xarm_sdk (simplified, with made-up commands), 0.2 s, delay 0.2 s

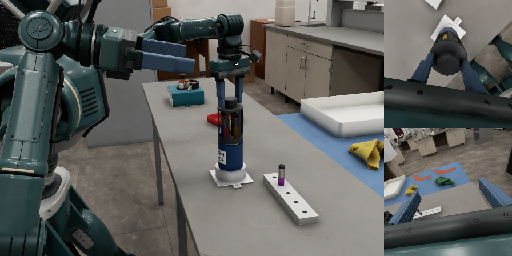R 347 -381 449, 98 4 -20, 3 -100 -3, 110. L 500 61 244, 0 0 -100, -87 -50 0, 53. Base. Camera 316 -991 553, 6 94 -34, 100 -8 -4
right.set_servo_cartesian([346.7, -381.0, 449.2, -171.4, -78.2, -6.7])
right.set_gripper_position(850)
left.set_servo_cartesian([499.8, 60.6, 244.0, -180.0, -0.2, -60.1])
left.set_gripper_position(407)
base.move(0.0, 0.0, 0.0)

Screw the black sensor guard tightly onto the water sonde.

right.set_servo_cartesian([346.7, -381.0, 449.1, -171.4, -78.2, -6.7])
left.set_servo_cartesian([499.5, 60.4, 244.7, -180.0, -0.2, -8.1])
base.move(0.1, -0.1, 0.0)
